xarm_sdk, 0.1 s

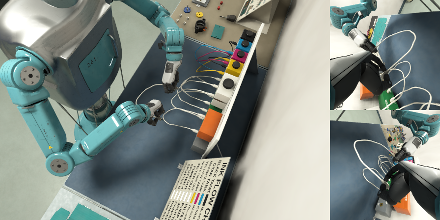R 425 -69 159, 42 0 -91, 1 100 0, 2, tips 19 34 106, 20 57 107, 6 45 63. L 422 88 160, 42 0 -91, 0 100 0, 1, tips 18 -35 106, 20 -57 107, 7 -45 63. Base. Camera 571 -446 1088, -14 41 -90, 90 43 6
right.set_servo_cartesian([424.6, -69.1, 158.6, 179.9, 24.6, 179.6])
right.set_gripper_position(14)
right.move_thumb(19.3, 34.5, 106.1)
right.move_index(19.6, 57.0, 106.7)
right.move_middle(6.4, 45.1, 62.6)
left.set_servo_cartesian([421.9, 88.3, 159.9, -179.9, 24.9, -179.7])
left.set_gripper_position(11)
left.move_thumb(18.2, -34.6, 105.7)
left.move_index(19.9, -56.8, 107.3)
left.move_middle(6.6, -44.8, 62.5)
base.move(0.0, 0.0, 0.0)

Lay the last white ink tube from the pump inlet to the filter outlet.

right.set_servo_cartesian([453.6, -64.9, 129.2, 179.9, 24.6, 179.9])
right.set_gripper_position(0)
right.move_thumb(19.8, 41.0, 103.5)
right.move_index(20.6, 49.3, 101.7)
right.move_middle(6.5, 45.2, 62.7)
left.set_servo_cartesian([441.5, 85.6, 158.9, -179.9, 24.9, -179.7])
left.set_gripper_position(0)
left.move_thumb(18.6, -41.4, 102.8)
left.move_index(20.7, -48.0, 101.6)
left.move_middle(6.6, -44.8, 62.4)
base.move(0.2, -0.1, 0.0)
